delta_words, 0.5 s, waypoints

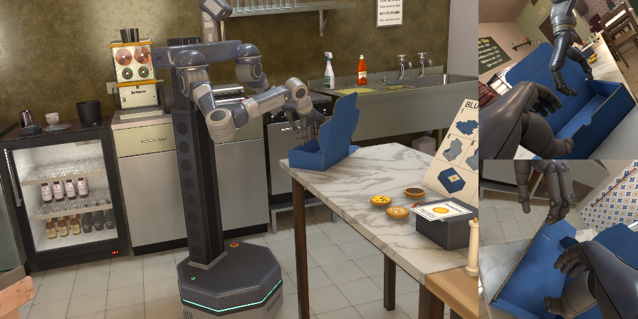R 244 404 1620, 0 100 0, 62 0 78, 47, tips 15 16 124, 21 78 125, 4 78 125, -13 79 121, -27 80 109. L 228 389 1755, 28 85 -44, -45 52 73, 51, tips 15 -14 124, 21 -80 125, 4 -80 125, -13 -81 122, -28 -83 110. Base. Camera 1335, -2 28 96, 100 8 0

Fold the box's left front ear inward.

R right 10 down 65 away 14 tipaway 0 open 10t500494500i500505500m500505500r500505500l500505500 L right 76 down 12 away 70 tipnear 1 cw 6 tipright 1 close 8t500496500i500502500m500502500r500502500l500503500 B500500500
